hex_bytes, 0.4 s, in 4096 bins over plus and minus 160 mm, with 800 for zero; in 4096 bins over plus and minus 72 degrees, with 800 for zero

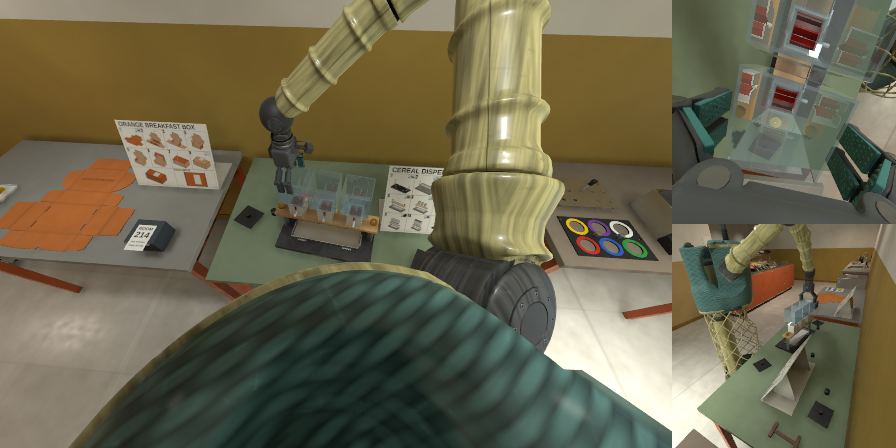R -150 565 546, 1 100 0, -22 1 -98, 112. Base. Head -34 57. Camera 1637, 0 84 54, 100 0 0

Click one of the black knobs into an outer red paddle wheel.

8027F859F800800800005800800800800800
